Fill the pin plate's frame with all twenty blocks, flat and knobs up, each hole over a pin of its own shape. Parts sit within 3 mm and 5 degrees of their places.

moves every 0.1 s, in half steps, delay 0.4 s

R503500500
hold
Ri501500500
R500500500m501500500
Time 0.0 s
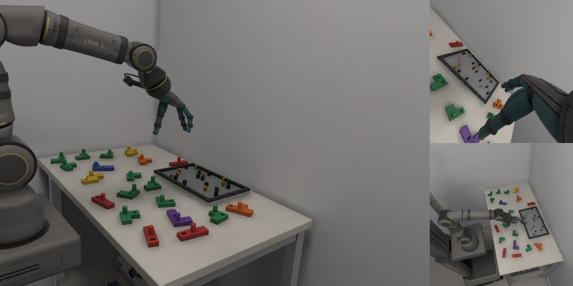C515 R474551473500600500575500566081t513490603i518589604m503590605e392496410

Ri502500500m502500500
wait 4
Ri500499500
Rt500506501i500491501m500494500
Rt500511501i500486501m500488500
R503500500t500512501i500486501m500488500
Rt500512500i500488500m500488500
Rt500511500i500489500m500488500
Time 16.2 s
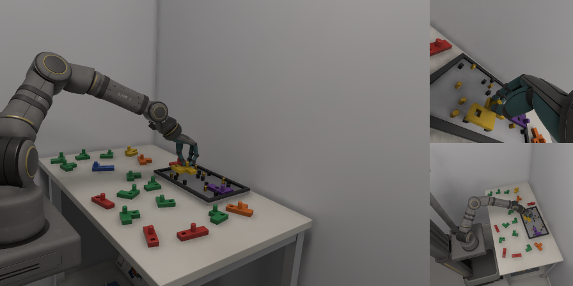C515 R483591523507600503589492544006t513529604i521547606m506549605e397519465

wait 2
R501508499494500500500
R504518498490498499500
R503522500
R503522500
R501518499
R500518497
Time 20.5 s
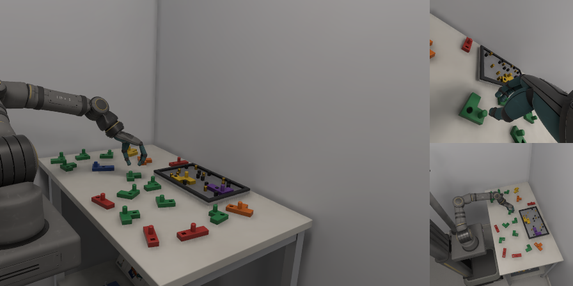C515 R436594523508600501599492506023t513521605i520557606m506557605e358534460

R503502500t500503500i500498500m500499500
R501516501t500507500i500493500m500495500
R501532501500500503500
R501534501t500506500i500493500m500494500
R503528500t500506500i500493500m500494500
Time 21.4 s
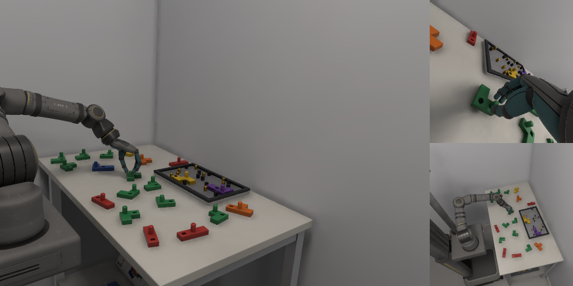C515 R434601523507600500600493504011t513528605i520550606m506552605e356538460

hold
Rt500505498i499498499m500498499
hold
Rt500505499
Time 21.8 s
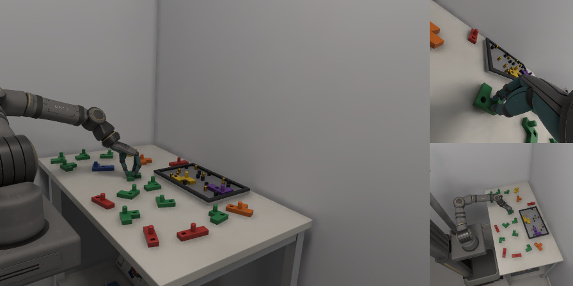C515 R434603524507600500600493504006t513529605i521546606m506550605e356539461

R503482500
R503450500
R507426501
R516420501500496500500
R551434503500486500500
R601454508500474500500e559458518
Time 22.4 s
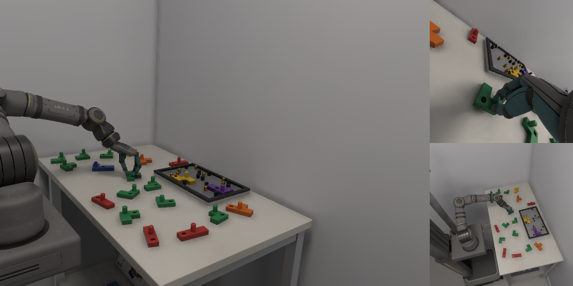C515 R434602523507600500600493504006t513529605i520547606m506550605e356539461

R646474511503462500500
R676490514503454500500
R675502513503452500500t501506498m499497499
R655512508503458500500t501507498
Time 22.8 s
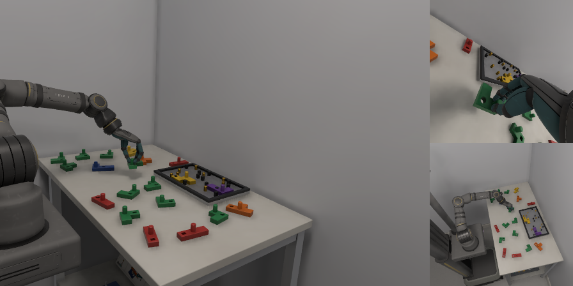C515 R437590524507600500600493507006t513530605i520547606m506550605e359533459

R614516506504468498500i500497499
R567516504m500496499
R533512503
R510508501503496500500
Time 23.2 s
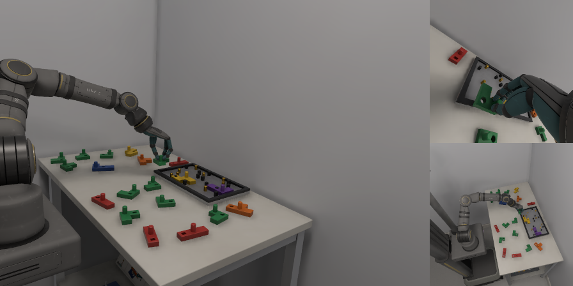C515 R467588527506600502594494534006t513530605i520547606m505550605e385522466

Rt501505498i499497499m500497499
R501500499
hold
hold
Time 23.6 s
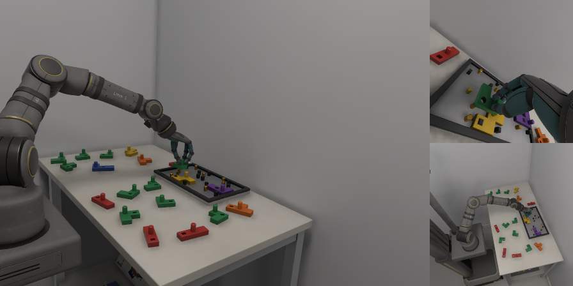C515 R478590528506600504590493543006t513530605i521547606m505550605e394521466

R501508499501504499500t500505499i499498499
R499516499501506496500
R499522499501506496500
R500522497
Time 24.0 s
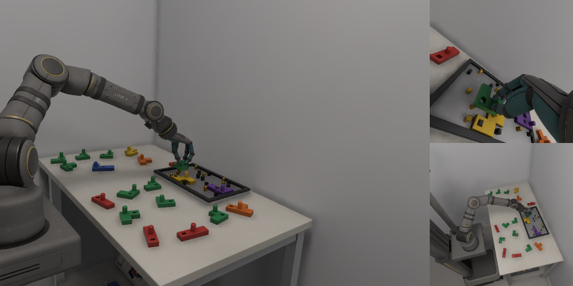C515 R478591528506600505589492544006t513530604i520547606m505550605e395521466

R501520499
R501518499
R500516500
R500518500
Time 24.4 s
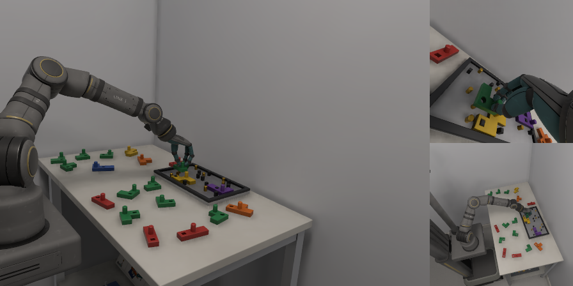C515 R478594528508600505590490542006t513530605i520547605m505550605e393523467

R500518500
R501518499
R501512499
hold
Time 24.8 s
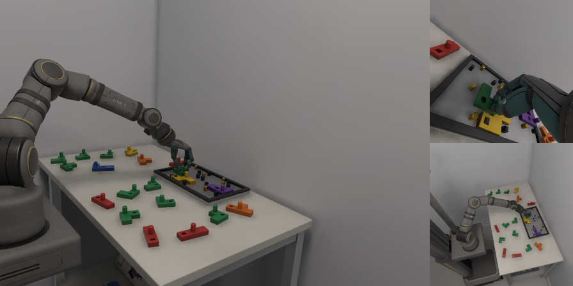C515 R478596528508600505590490541006t513530605i520547605m505550605e393524468

hold
hold
Rt500502500i500499500m500498500
R501496499t500499500i500499500m500499500
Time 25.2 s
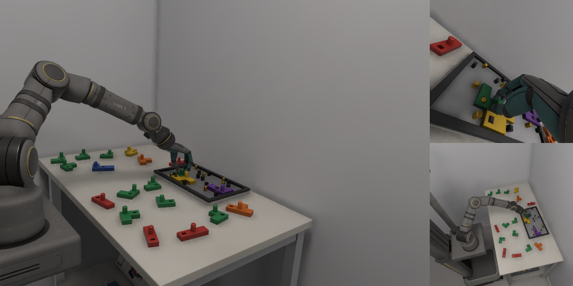C515 R478600528508600505591490541006t513530605i520547605m505550605e394525469

Ri500501500m500501500
Rt500498500i500502500m500502500
Rt500498500i500503500m500503500
Rt500497500i500503500m500503500
Rt500497500i500505500m500503500
Rm500501500
